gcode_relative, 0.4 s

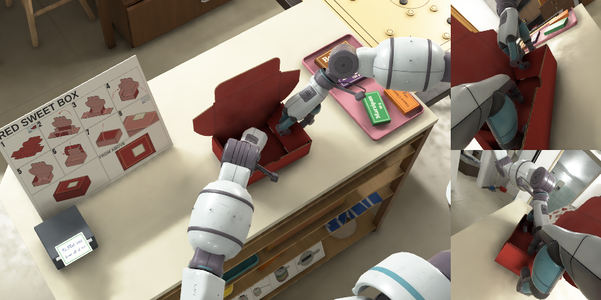R 693 -65 43, 3 17 -99, 4 99 17, 18, tips 25 33 133, 25 85 134, 9 56 81. L 696 87 8, 13 6 -99, -60 80 -3, 35, tips 22 -20 137, 23 -96 140, 9 -55 93. Base. Camera -32 662 1627, 42 -29 -86, -55 -84 1

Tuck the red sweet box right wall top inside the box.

T1 G91 G1 X0.0 Y0.0 Z0.0 A0.0 B0.0 C0.0 S15.0
T1 M100 (thumb) -0.5 1.0 0.0
T1 M100 (index) 0.3 -1.4 0.0
T1 M100 (middle) 0.1 0.0 3.9
T2 G91 G1 X0.4 Y-2.1 Z11.2 A-0.8 B0.1 C0.8 S20.4
T2 M100 (thumb) 1.5 -9.5 -1.5
T2 M100 (index) 1.5 11.5 -5.5
T2 M100 (middle) 0.0 0.5 -1.1
M100 (base) 0.1 -0.1 0.0
